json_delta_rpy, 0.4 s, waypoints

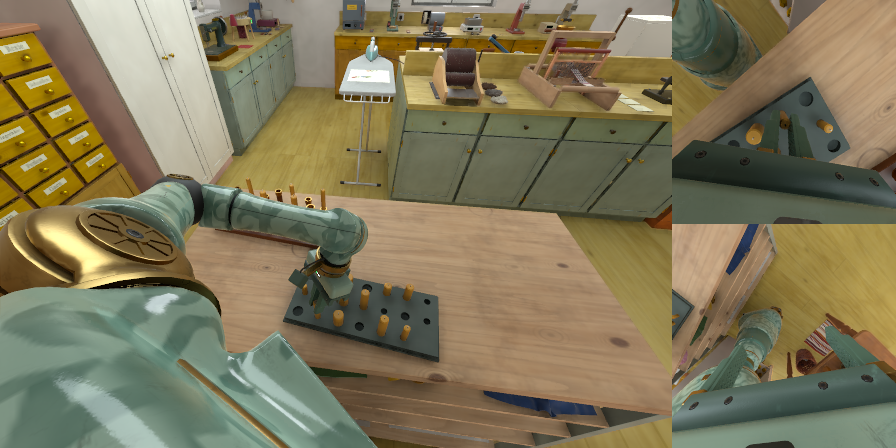R 329 -336 368, 0 1 -100, 0 -100 -1, 110. L 275 302 71, -29 8 -95, 25 97 0, 13. Base. Camera 95 58 612, 50 51 -70, 71 -70 0

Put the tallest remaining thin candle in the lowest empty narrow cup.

{"left": {"position": {"x": 0.4, "y": 0.0, "z": 14.6}, "grip": 0.00}, "base": {"forward": 0.0, "left": 0.2, "turn_left": 0.0}}
